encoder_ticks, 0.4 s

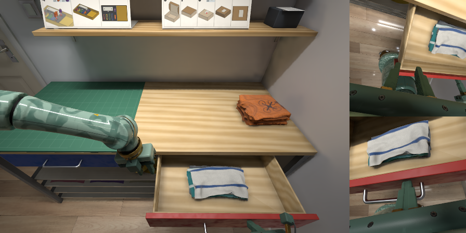R joints 14 69 -81 125 -16 -55 119, 273 -271 732, 61 17 -78, 9 -99 -14, 0. L joints 102 33 -120 114 101 -60 97, 401 100 880, -2 -20 -98, 0 -98 20, 32. Torso joints 330. Base. Head 0 43. Camera 151 0 1371, 73 0 -68, 0 -100 0
2204,2838,1129,3465,1871,1418,3406,0,3209,2425,679,3349,3199,1361,3146,32,330,0,0,2048,2049,2537

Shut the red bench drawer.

2237,2795,1159,3424,1896,1415,3375,0,3209,2425,679,3348,3200,1361,3145,32,330,0,0,2048,2049,2538
